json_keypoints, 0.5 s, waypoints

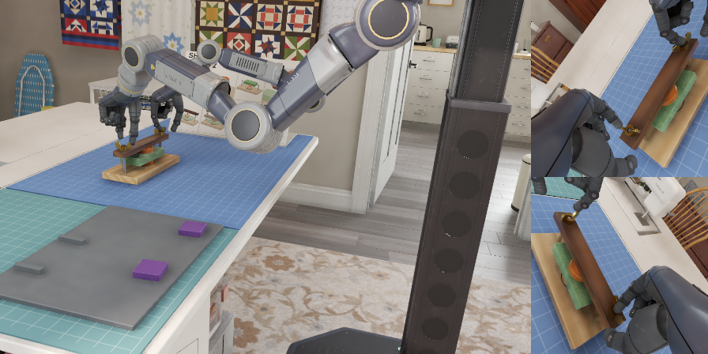R 647 -89 104, 2 1 -100, 84 55 3, 12, tips 15 26 124, 16 62 124, 7 43 74, -10 40 66, -22 39 59. L 649 110 122, 0 0 -100, -86 51 0, 24, tips 15 -20 125, 15 -75 126, 7 -43 74, -10 -40 66, -21 -39 59. Base. Camera 30 1125 435, 24 -91 -32, -96 -28 6
{"right": {"points": [644.5, -90.6, 223.8, 634.1, -97.7, 103.4, 660.9, -80.3, 104.3], "thumb": [14.8, 25.7, 124.1], "index": [15.8, 62.2, 124.0], "middle": [6.7, 43.2, 74.0], "ring": [-9.8, 39.9, 65.9], "little": [-21.7, 38.8, 59.1]}, "left": {"points": [649.3, 110.8, 242.4, 630.5, 121.4, 122.4, 668.0, 99.1, 122.4], "thumb": [15.3, -20.4, 124.8], "index": [15.0, -75.0, 125.6], "middle": [6.6, -43.1, 74.2], "ring": [-9.9, -40.1, 66.2], "little": [-21.1, -39.4, 59.4]}, "base": [0.0, 0.0, 0.000]}

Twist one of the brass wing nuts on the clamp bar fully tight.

{"right": {"points": [645.0, -90.6, 209.7, 628.4, -100.7, 89.6, 661.6, -79.4, 89.7], "thumb": [15.6, 25.7, 123.9], "index": [13.6, 78.6, 126.3], "middle": [6.6, 43.2, 73.4], "ring": [-9.8, 39.9, 66.0], "little": [-21.2, 38.9, 58.1]}, "left": {"points": [653.8, 107.6, 240.6, 632.6, 110.0, 120.6, 675.1, 103.2, 120.7], "thumb": [15.4, -20.5, 124.8], "index": [15.0, -73.9, 125.4], "middle": [6.6, -43.1, 74.3], "ring": [-9.9, -40.0, 66.2], "little": [-20.8, -39.5, 59.5]}, "base": [-0.1, -0.2, 0.000]}
